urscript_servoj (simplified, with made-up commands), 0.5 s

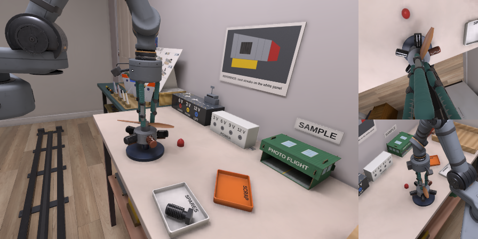R joints 35 -5 20 134 -8 30 -38, 412 -226 920, -1 0 -100, 0 -100 0, 31. Torso joints 776. Base. Camera 20 -674 1155, 74 57 -36, 63 -77 6
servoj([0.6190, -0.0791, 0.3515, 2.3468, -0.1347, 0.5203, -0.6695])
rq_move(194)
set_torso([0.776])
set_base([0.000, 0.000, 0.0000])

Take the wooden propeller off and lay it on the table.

servoj([0.6239, -0.0855, 0.2712, 2.3126, -0.1698, 0.6535, -0.7041])
rq_move(255)
set_base([0.000, 0.000, -0.0001])
